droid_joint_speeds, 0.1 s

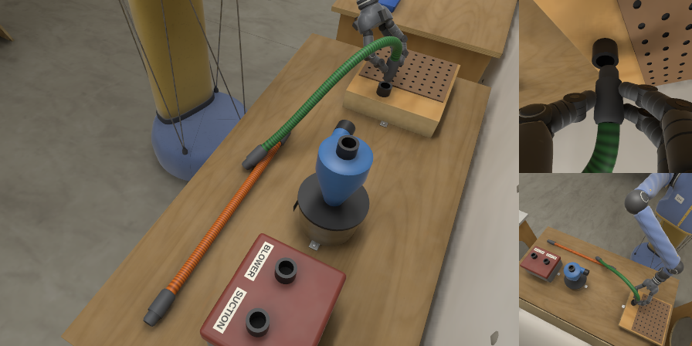R joints 105 -6 -122 96 -69 -30 114, 829 182 180, 68 -6 -73, 15 99 5, 27, tips 0 -22 175, 15 26 178, -15 31 177. Torso joints 706. Base. Camera 1300 -776 904, -45 42 -79, 67 74 1

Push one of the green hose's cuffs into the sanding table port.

[-0.02, -0.04, -0.04, -0.03, -0.03, -0.03, 0.00, 0.92, 0.000, 0.000, 0.000, 0.000, 0.000, 0.000, 0.000, 0.000, 0.000, -0.001, 0.000, 0.000, 0.00]
